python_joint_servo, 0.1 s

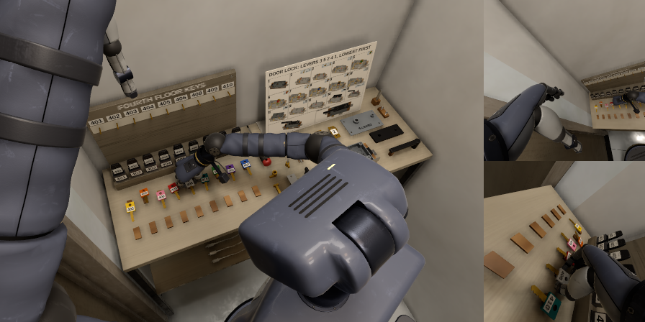R joints 44 35 -61 80 69 -47 -41, 580 -135 17, 16 -7 -98, 36 93 0, 15, tips 15 25 124, 15 66 125, 7 44 74, -10 40 66, -22 39 59. L joints 155 12 -91 59 112 -108 50, 412 48 762, 0 0 -100, -100 0 0, 96, tips 15 12 123, 21 -106 124, 4 -106 125, -13 -107 122, -28 -104 102. Torso joints 816. Base. Camera 53 176 1061, 37 -40 -84, -73 -69 1
right.servo_j([0.767, 0.609, -1.063, 1.400, 1.205, -0.822, -0.711])
right.gripper.move(0.015)
right.move_thumb(0.015, 0.025, 0.124)
right.move_index(0.015, 0.066, 0.125)
right.move_middle(0.007, 0.044, 0.074)
right.move_ring(-0.010, 0.040, 0.066)
right.move_little(-0.022, 0.039, 0.059)
left.servo_j([2.707, 0.213, -1.588, 1.028, 1.949, -1.886, 0.871])
left.gripper.move(0.096)
left.move_thumb(0.015, 0.012, 0.123)
left.move_index(0.021, -0.106, 0.124)
left.move_middle(0.004, -0.106, 0.125)
left.move_ring(-0.013, -0.107, 0.122)
left.move_little(-0.028, -0.104, 0.102)
torso.move(0.816)
base.move(0.000, 0.000, 0.000)

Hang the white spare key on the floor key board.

right.servo_j([0.768, 0.610, -1.063, 1.402, 1.205, -0.824, -0.709])
right.gripper.move(0.000)
right.move_thumb(0.016, 0.032, 0.123)
right.move_index(0.016, 0.062, 0.124)
right.move_middle(0.007, 0.044, 0.071)
right.move_ring(-0.010, 0.040, 0.063)
right.move_little(-0.021, 0.040, 0.057)
